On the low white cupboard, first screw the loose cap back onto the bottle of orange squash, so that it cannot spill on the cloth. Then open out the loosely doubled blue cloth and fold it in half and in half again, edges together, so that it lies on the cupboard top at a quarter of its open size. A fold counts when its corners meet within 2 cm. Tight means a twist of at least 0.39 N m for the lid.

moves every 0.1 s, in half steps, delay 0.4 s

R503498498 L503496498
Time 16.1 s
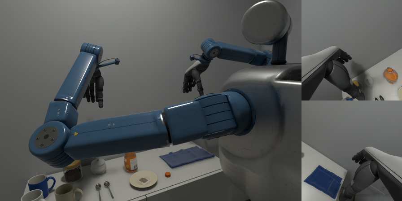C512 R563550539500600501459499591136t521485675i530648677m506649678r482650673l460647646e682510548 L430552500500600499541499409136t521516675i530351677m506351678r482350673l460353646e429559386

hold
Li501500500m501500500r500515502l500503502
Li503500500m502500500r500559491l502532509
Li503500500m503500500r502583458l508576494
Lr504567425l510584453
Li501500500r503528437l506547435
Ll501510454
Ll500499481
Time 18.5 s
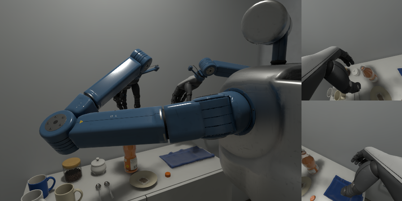C512 R542572542468593480451502587115t521498677i530634678m506635678r482636673l461636651e686537552 L475563496499600501575501434072t522482677i533390678m509386678r486443594l470444585e429551401

R457552510485496525500e501584497 L588546491499474498500t500497500e520400563
R449562512484494531500e500594493 L598568492499472498500t500496499i500503499m500503499r500500499e528404581
R449574512483494534500 L589596492497476499500t500499500i501501500m500501500r500499500e532430583
R453572512482496536500 L574608495499478498500t500499500r500500501e538438582
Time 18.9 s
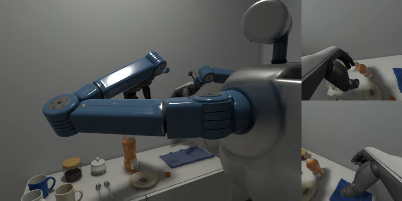C512 R535579543458587473448502586115t521498677i530634678m506635678r482635673l461636651e688546551 L488568495500600501583501444054t522471677i533397678m509396678r486443594l470444585e430538408

R464564510480498540500 L565614491499480498500r500500501e548434586
R476556507478500544500 L560616491499480498500m500499500e558436596
R483554506476502545500 L556618492499480498500e568444604
R485556507476502545500 L545620493497482499500e561486601
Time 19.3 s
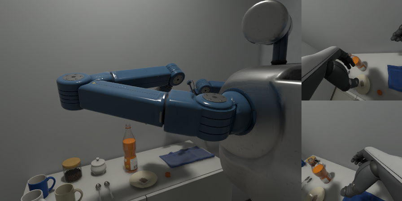C512 R524592545443572460443501582115t521498677i530634678m506635678r482635673l461636651e688564549 L505586494499600501592501461050t522469677i534398678m509398678r486443594l470444584e437521424

R484556508476502545500 L530624496497488499500e539538584
R483556506478502541500 L518626496e523576565
R483548503481502535500 L507620496e508582544
R487538501484502528500 L501602497e502582527
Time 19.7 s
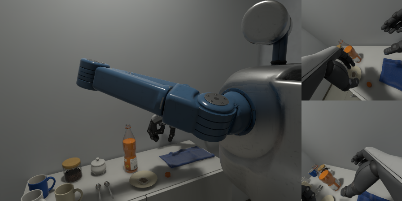C512 R518602546427546450442497581115t521498677i530634678m506635678r482635673l461636651e692582543 L516610493499600501597501474050t522469677i534398678m509398678r486443594l470444584e449510445

R492526502487502522500 L500576496e495576510
R496516500492500514500 L501546497e495552503
L501518497e497524499
R501498497 L502502499e500504500
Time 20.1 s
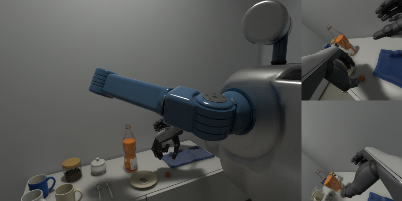C512 R514611546419519445443493582115t521498677i530634678m506635678r482635673l461636651e690590541 L518635493500600499597500476050t522469677i534398678m509397678r486443594l470444584e453526456

hold
hold
hold
hold
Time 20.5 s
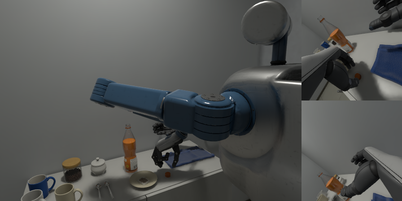C512 R514613547418512444443493582115t521498677i530634678m506635678r482635673l461636651e688589542 L518642492500600500597500476050t522469677i534398678m509397678r486443594l470444584e453532457

R500496496 L499496498
R500496493
hold
hold
hold
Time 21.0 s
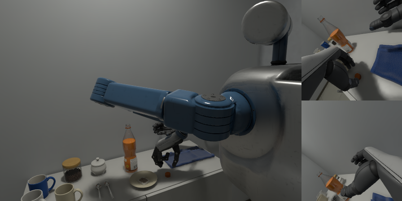C512 R514613547418512444443493582115t521498677i530634678m506635678r482635673l461636651e688589542 L518641492500600500597500476050t522469677i534398678m509397678r486443594l470444584e453532457

L500510496
L499522491
L497536488502500499500
L496542490
L498538492
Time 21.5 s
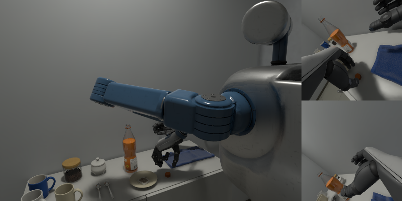C512 R514613546418512444443493582115t521498677i530634678m506635678r482635673l461636651e688589541 L518642492500600500597500476050t522469677i534398678m509397678r486443594l470444584e452533456

L500528496e504514507
L503514498e504504507
R501498497e493494504 L502504499
Re493492504
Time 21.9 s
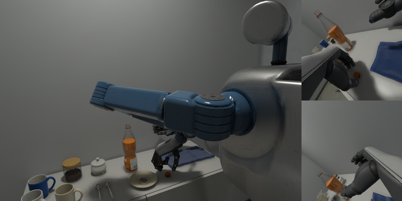C512 R514613546418512444443493582115t521498677i530634678m506635678r482635673l461636651e688589541 L517649491500600500597500476050t522469677i534398678m509397678r486443594l470444584e452539456

hold
hold
L502502499
L502504499
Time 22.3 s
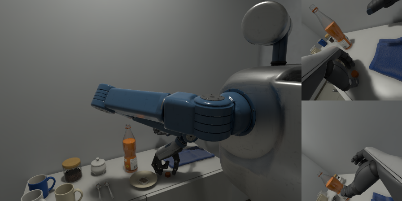C512 R514613547418512444443493582115t521498677i530634678m506635678r482635673l461636651e688589541 L517652491500600500597500476050t522469677i534398678m509397678r486443594l470444584e453539457

L502508499
L502508499
L501508497
L501508497
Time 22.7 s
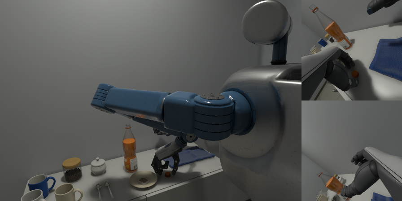C512 R514613546418512444443493582115t521498677i530634678m506635678r482635673l461636651e688589541 L517653491500600500597500476050t522469677i534398678m509397678r486443594l470444584e453540458

L501508497
L501498497
Lt499501500
L500498500
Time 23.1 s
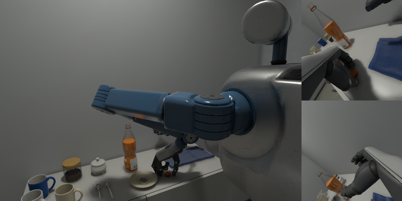C512 R514613547418512444443493582115t521498677i530634678m506635678r482635673l461636651e688589541 L517654491500600500597500476050t522469677i534398678m509397678r486443594l470444584e453541458

hold
hold
hold
Lt500497500i500503500m500503500
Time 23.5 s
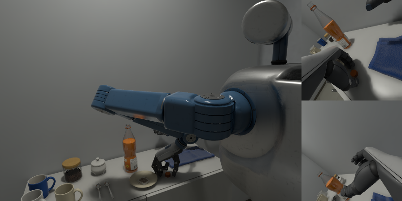C512 R514613547418512444443493582115t521498677i530634678m506635678r482635673l461636651e688589541 L517654491500600500597500476050t521469677i534398678m509397678r486443594l470444584e453541458

Lt500495500i500505500m500505500
Li500505500
Lt500496500i500505500m500505500
Lt500496500i500505500m500504500
Lt500496500i500505500m500505500
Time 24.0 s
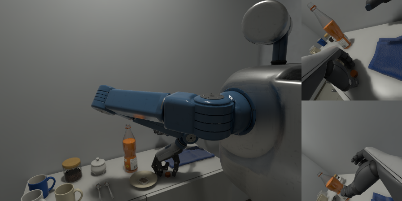C512 R514613547418512444443493582115t521498677i530634678m506635678r482635673l461636651e688589541 L517654491500600500597500476047t521468677i534400678m509399678r486443594l470444584e453541458

Lt500496500i500505500m500505500
Lt500496500i500505500m500505500
Lt500495500i500505500m500505500
Lt500495500i500505500m500505500
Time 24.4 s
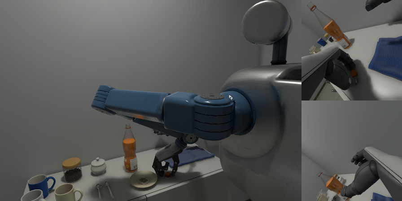C512 R514613547418512444443493582115t521498677i530634678m506635678r482635673l461636651e688589541 L517654491500600500597500476034t521462677i534408678m509406678r486443594l470444584e453541458

Lt500500499i499506500m501500500
Lt501487497i498506498m500505498r500500498l500500499
Lt503472491i497511495m499512494r500500496l500500496
Lt504467489i498513495m499514494r500500496l501499496
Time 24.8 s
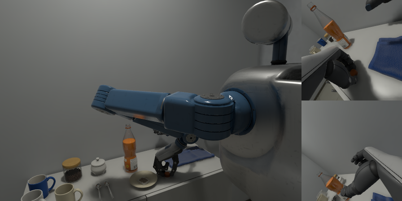C512 R514613547418512444443493582115t521498677i530634678m506635678r482635673l461636651e688589541 L517654491500600500597500476026t521459677i534413678m509411678r486443594l470444584e453541458

R496498493 L501488497t503473491i498512496m500512495r500500496l501499496
R488498488 L501466497r500500496l501499496
R477500477 L502436499t502475492r500500496e493458488
R464502468 L502404499498500501500t503473491i498513495m499514494r500499496l500499497e492436484
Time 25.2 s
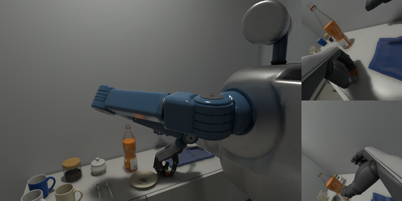C512 R514613547418512444443493582115t521498677i530634678m506635678r482635673l461636651e688589541 L517654491500600500597500476022t521456676i533415678m508412677r486443591l470444582e453541458

R453506458 L502378499t503469489i497515494m499516493r500499496l500499497e493420476
R443506453 L502366499t504465487i497517494m499517492r499499496l500499497e489412467
R435508448 L502362499t504463486m500518492r499499497l500499497e490412461
R432506446 L503360498t504464486i497517494r499498498e494412459
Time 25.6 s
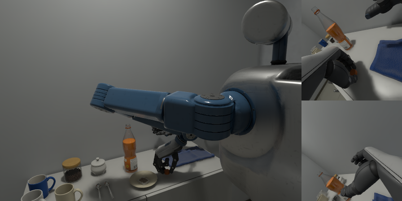C512 R510614544418512444443493582115t521498677i530634678m506635678r482635673l461636651e685596539 L517646491500600501597500476021t521456676i534415678m509412678r486443586l470443577e452533455

R430506447 L502358499r500498498l500499498e492416453
R432508446 L496360500e493422446
R432508446 L476368507498488501500r500498499e492434444
R430508447 L444386520498464501500e488452446
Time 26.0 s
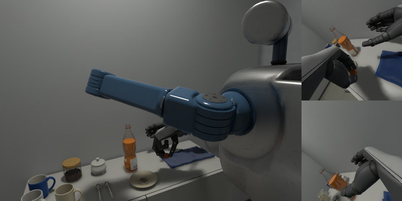C512 R498615535418512444443493582115t521498677i530634678m506635678r482635673l461636651e673614530 L517619491500600500597500476020t521455676i534415678m509412677r486442581l469441573e450515448

R430508447 L417410532499444498500e490466452
R431508448 L397434542499432498500e503448458
R433508452 L386448544498428501500e524418467
R436508452 L383450546499426503500e545400477
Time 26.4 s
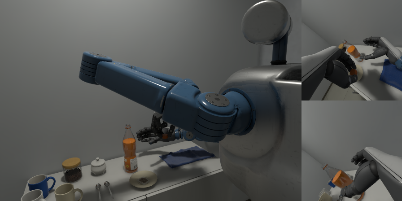C512 R482617523418512444443493582115t521498677i530634678m506635678r482635673l461636651e658627518 L512589493499600500599501486020t521455676i535415678m509412677r486439579l469441572e448501437

R440506455 L383456546499426503500e540428492
R447506460 L386472544500430504500e519476512
R457504468 L395492539500438504500e504512526
R468502478 L418504531502452503500
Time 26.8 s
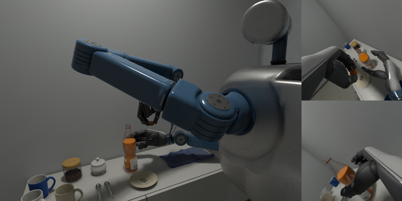C512 R469619514418512444443493582115t521498677i530634678m506635678r482635673l461636651e643634508 L492579500501600499596499529020t521455676i535415678m509412677r486439580l469441572e451487428

R482502485 L449506520502468503500
R496498493 L479502508
R504494495
L506496499501500502500
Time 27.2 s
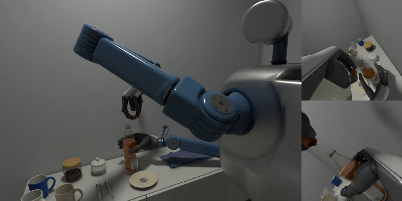C512 R458621506418512444443493582115t521498677i530634678m506635678r482635673l461636651e633637501 L470575508501600499573500569020t521455676i535415678m509412677r486439580l469441572e453485430

L503498498501500502500
hold
hold
R503498501
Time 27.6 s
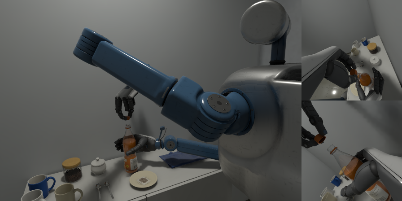C512 R457621505418512444443493582115t521498677i530634678m506635678r482635673l461636651e632638499 L465576510500600500566500575020t521455676i535415678m509412677r486439580l469441572e453486431

L506496499
hold
hold
hold
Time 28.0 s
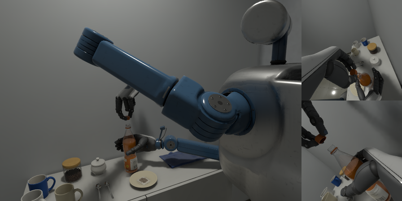C512 R457621505418512444443493582115t521498677i530634678m506635678r482635673l461636651e632638500 L465576510500600500566500576020t521455676i535415678m509412677r486439580l469441572e453486431

L503512498
L505526497
L505534497
L506530499
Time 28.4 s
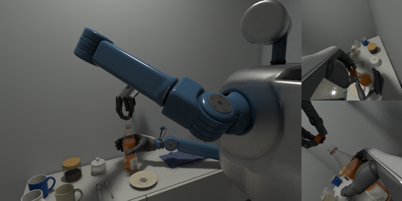C512 R457621505418512444443493582115t521498677i530634678m506635678r482635673l461636651e632638500 L465576510500600500566500576020t521455676i535415678m509412677r486439580l469441572e453486431

L506518499
L505504497
hold
Lm498519491
